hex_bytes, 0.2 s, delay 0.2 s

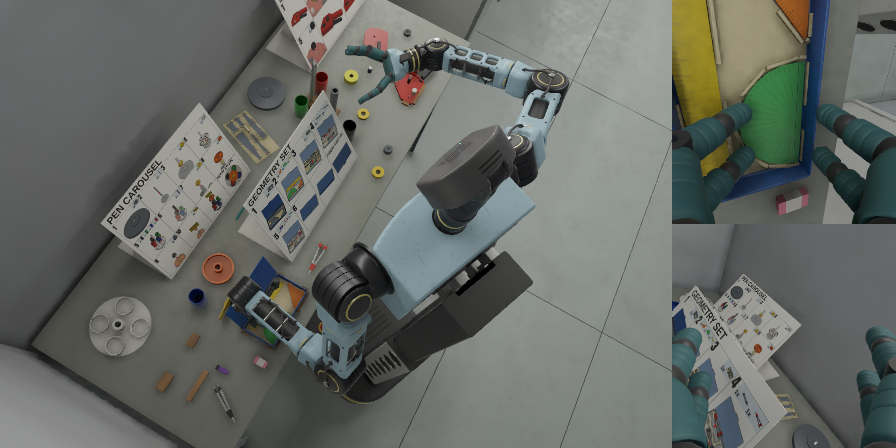R 166 1167 848, -95 8 -31, -31 -41 86, 112, tips 19 -66 131, 19 66 131, -19 66 131, -19 -66 131. L -35 1524 255, 31 93 -17, 82 -36 -45, 44, tips 18 30 131, 19 -30 131, -19 -30 131, -19 30 131. Base. Camera 1560, 9 93 34, 100 -9 0

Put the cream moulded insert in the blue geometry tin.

8008008008008008000008008008008008008008008008008008008008008867298008008009A6800800800800800800800800800800800800800800800
